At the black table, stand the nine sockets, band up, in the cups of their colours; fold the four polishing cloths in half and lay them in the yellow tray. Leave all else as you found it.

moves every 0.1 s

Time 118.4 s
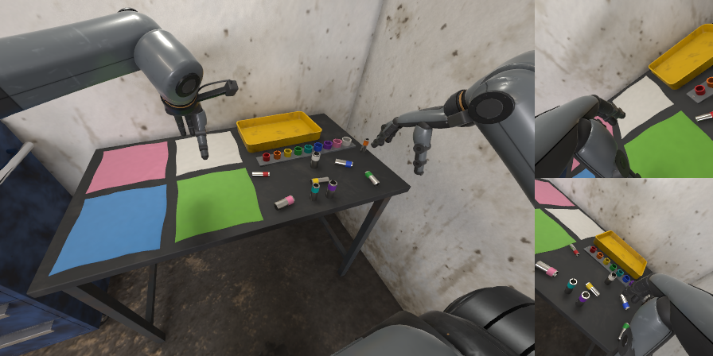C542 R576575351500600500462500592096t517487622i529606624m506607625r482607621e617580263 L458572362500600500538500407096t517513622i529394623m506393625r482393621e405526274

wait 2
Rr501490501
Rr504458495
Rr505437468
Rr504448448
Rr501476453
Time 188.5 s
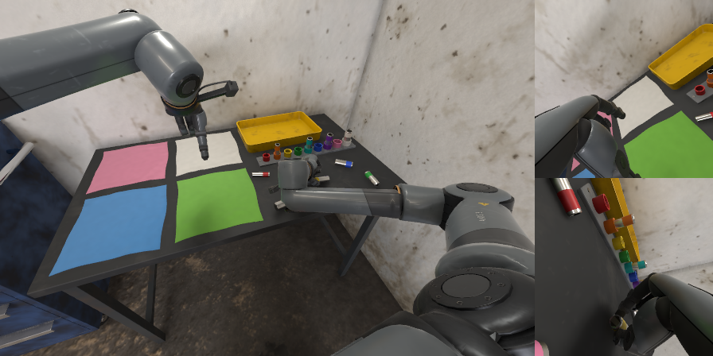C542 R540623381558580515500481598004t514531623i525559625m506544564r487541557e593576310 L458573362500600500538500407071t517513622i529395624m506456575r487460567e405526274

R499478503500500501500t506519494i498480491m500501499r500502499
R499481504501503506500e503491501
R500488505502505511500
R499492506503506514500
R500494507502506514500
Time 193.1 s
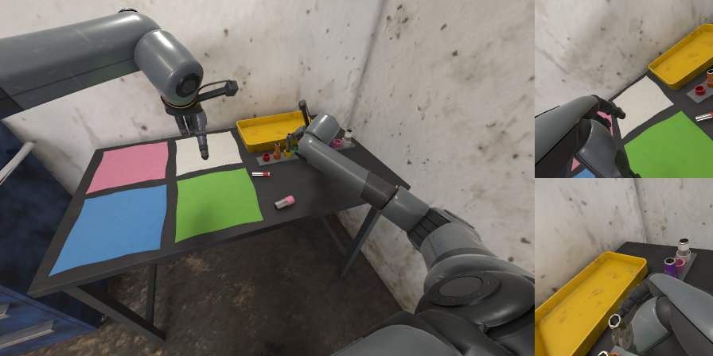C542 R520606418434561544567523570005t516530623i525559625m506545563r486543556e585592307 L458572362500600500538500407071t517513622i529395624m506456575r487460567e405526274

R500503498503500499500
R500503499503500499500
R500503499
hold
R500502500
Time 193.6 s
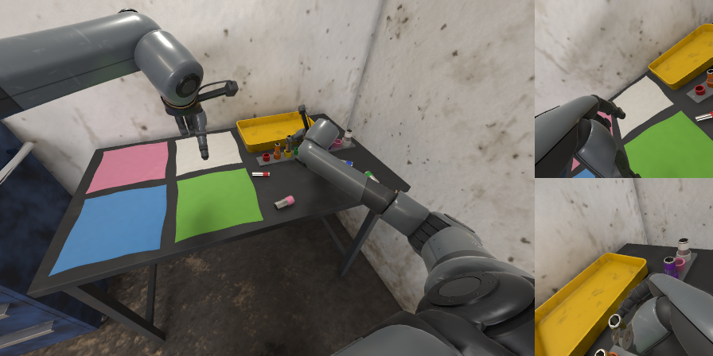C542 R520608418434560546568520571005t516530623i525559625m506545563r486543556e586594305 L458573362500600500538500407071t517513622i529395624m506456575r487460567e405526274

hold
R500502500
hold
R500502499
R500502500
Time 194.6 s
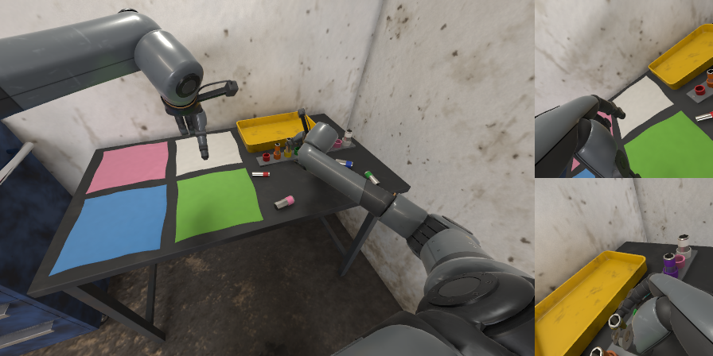C542 R520611418434560546568520571005t516530623i525559625m506545563r486543556e585595305 L458572362500600500538500407071t517513622i529395624m506456575r487460567e405526274

R500504500
R500505500
R500504500
R501504499
R501503499
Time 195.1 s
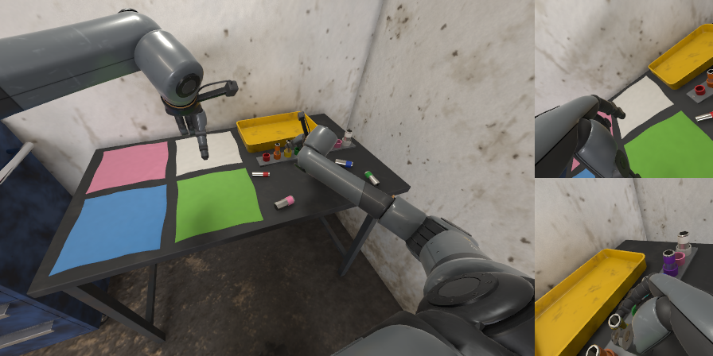C542 R520613418434560546568520571005t516530623i525559625m506545563r486543556e585596304 L458573362500600500538500407071t517513622i529395624m506456575r487460567e405526274

R500503500
hold
R500501500
hold
hold
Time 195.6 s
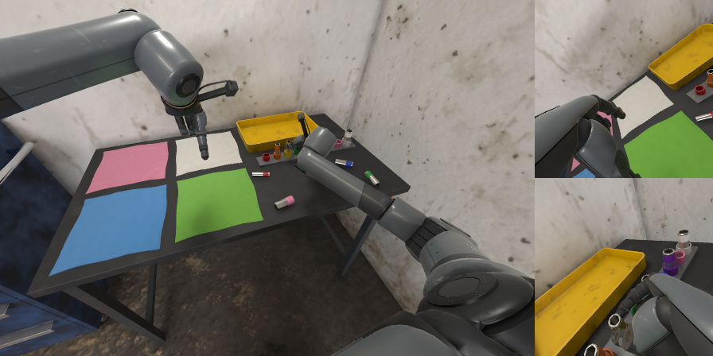C542 R520614418434560546568520571005t516530623i525559625m506545563r486543556e585596304 L458572362500600500538500407071t517513622i529395624m506456575r487460567e405526274

hold
Rt504515495i499485494
Rt501505499i499495498
Rt500499500i500501500
Rt500499500i500501500
Rt500498500i500501500
Rt500498500i500502500
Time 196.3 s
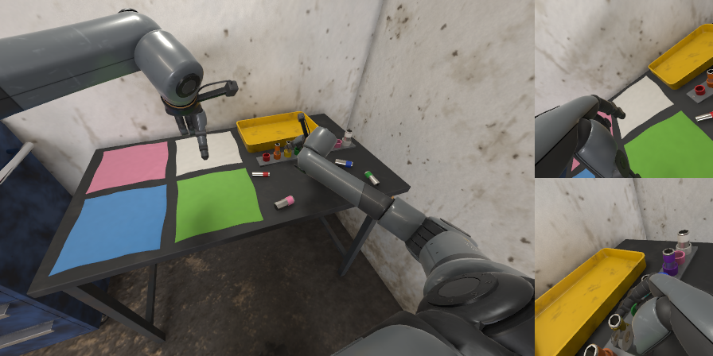C542 R520614418434560546568520571009t516528623i525561625m506545563r486543556e585596304 L458572362500600500538500407071t517513622i529395624m506456575r487460567e405526274

Rt501495500i501507500m500500502r500499502
Rt501490500i501512500m500499506r500499505
Rt501493500i501510500m500498507r500499505
Rt500497500m500499507r500499505
Ri500501500m500500506r500499505
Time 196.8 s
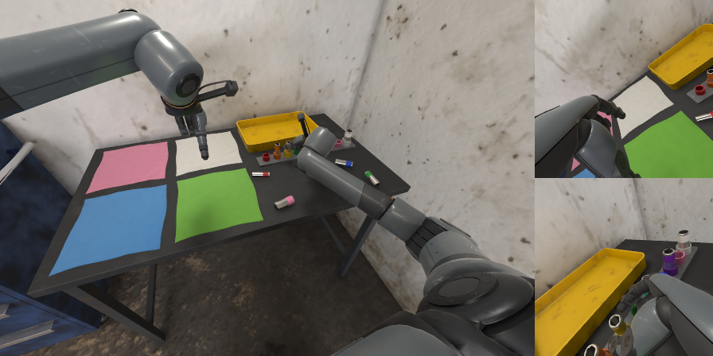C542 R520614418434560546568520571022t517520623i526573625m506543570r487542562e585596304 L458572362500600500538500407071t517513622i529395624m506456575r487460567e405526274

Rr500499504
Rr500499503
Rr500499502
Rm500500501
hold
R500499500
R501494499
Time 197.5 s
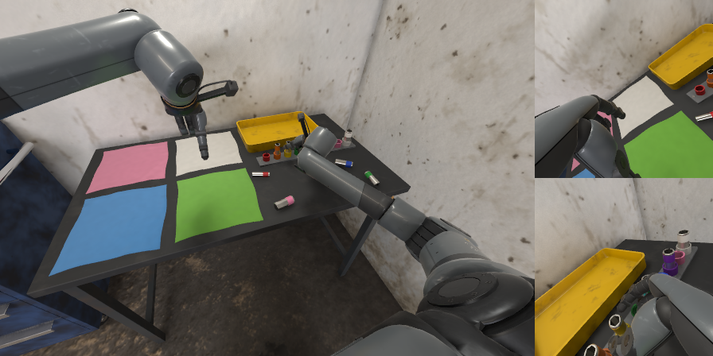C542 R520614418434560546568520571021t517520623i526572625m506543575r487540567e585596304 L458572362500600500538500407071t517513622i529395624m506456575r487460567e405526274

R503488497
R506482495
R510479494
R517482493499498498500e518486495
R526487492499496497500e523483492
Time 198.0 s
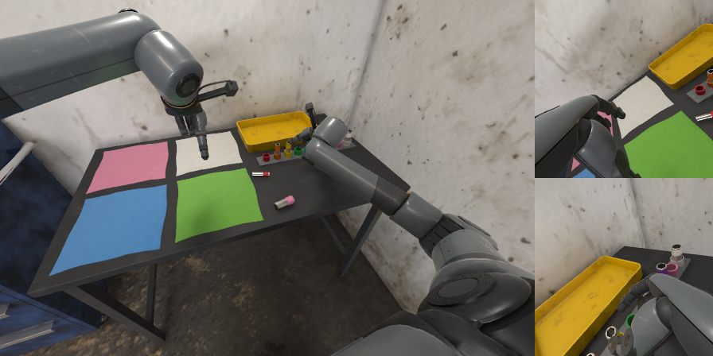C542 R527605415435561544567519572021t517520623i526572625m506543575r487540567e590592303 L458573362500600500538500407071t517513622i529395624m506456575r487460567e405526274

R531494492499495496500e525484488
R533499493499495495500
R534501493498495495500
R533502493498495496500
R533502493498495495500
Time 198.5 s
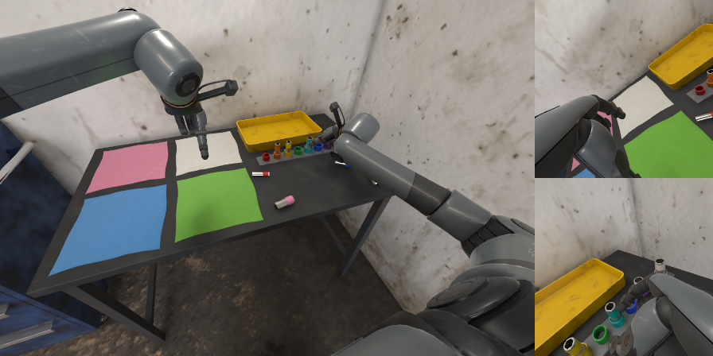C542 R543605411436567537562517577021t517520623i526572625m506543575r487540567e602584296 L458572362500600500538500407071t517513622i529395624m506456575r487460567e405526274

R533503493498495495500e518481486
R534502493499495495500e517480486
R533502493499495495500e515481486
R533502493498495495500
R533503493498495495500
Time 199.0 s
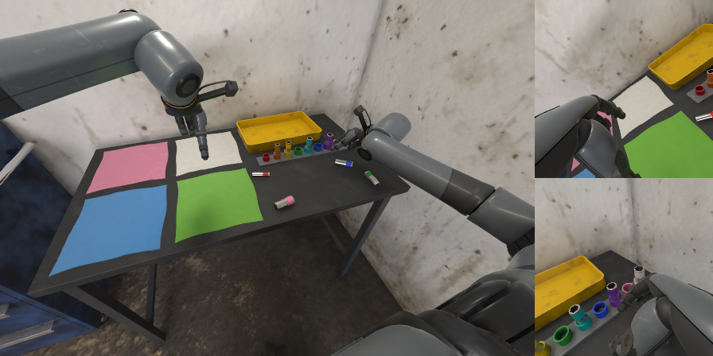C542 R563607407440574529556513582021t517520623i526572625m506543575r487540567e610575288 L458573362500600500538500407071t517513622i529395624m506456575r487460567e405526274

R533504493498495495500
R532506493498495495500
R525514494499496497500
R518523496499497498500
R510527498
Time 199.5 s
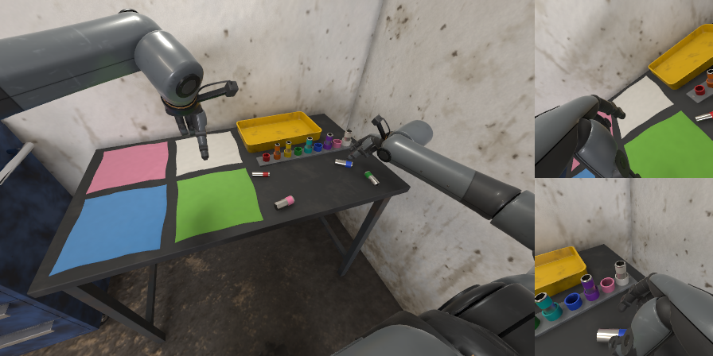C542 R577615404442579522550512586021t517520623i526572625m506543575r487540567e614571283 L458573362500600500538500407071t517513622i529395624m506456575r487460567e405526274

R504526500500500499500e498509500
R500522500e498507501
R499516500e498506501
R500508500e498506500
Re499503500
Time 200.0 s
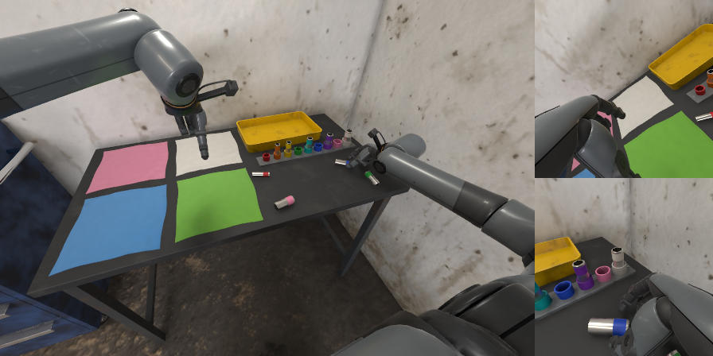C542 R577624404443579523550512586021t517520623i526572625m506543575r487540567e613575283 L458572362500600500538500407071t517513622i529395624m506456575r487460567e405526274

hold
hold
R499502499
R499504498500499501500
R500505498
R500503500
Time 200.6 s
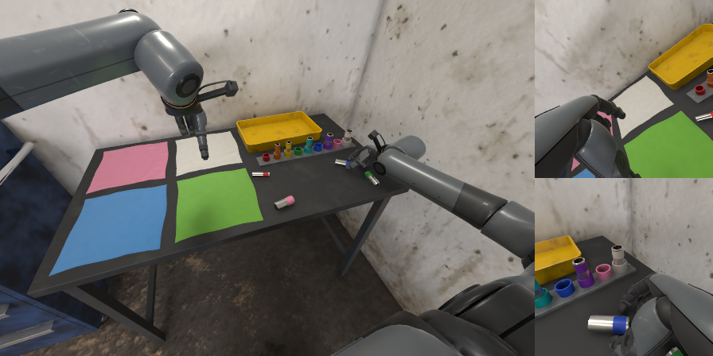C542 R577625403442578522549512586021t517520623i526572625m506543575r487540567e613576283 L458573362500600500538500407071t517513622i529395624m506456575r487460567e405526274

R500502500
hold
hold
hold
Rt500505500i499494500
hold
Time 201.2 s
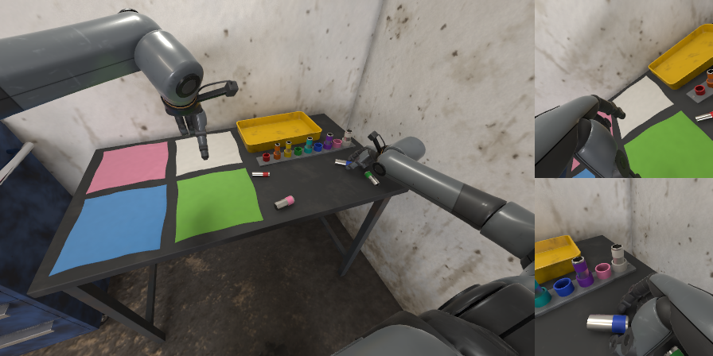C542 R577626403442578522549512586018t517522624i526570625m506543575r487540567e613576283 L458573362500600500538500407071t517513622i529395624m506456575r487460567e405526274

Rt500505500i499493500
Rt500504500i499493499
Rt500504500i499493499
Rt500504500i500499500
Rt501500500i500499500
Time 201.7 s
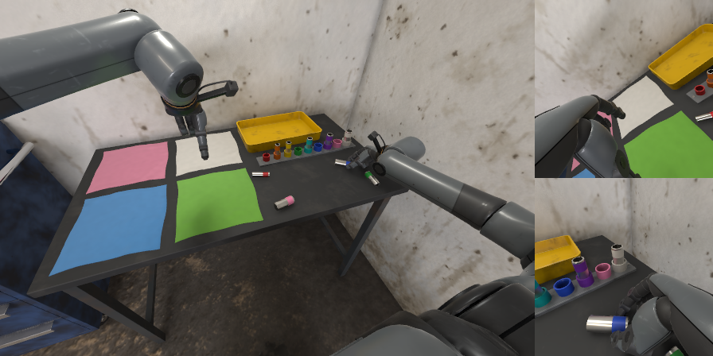C542 R577626403442578522549512586010t517527624i525563625m506543575r487540567e613576283 L458573362500600500538500407071t517513622i529395624m506456575r487460567e405526274

Rt501507498i499492497m500500499r500500499
Rt502515496i499483494m500500497r500500497
Rt502520494i499480492
Rm500500497r500500497
Rt503521494m500500497r500500497
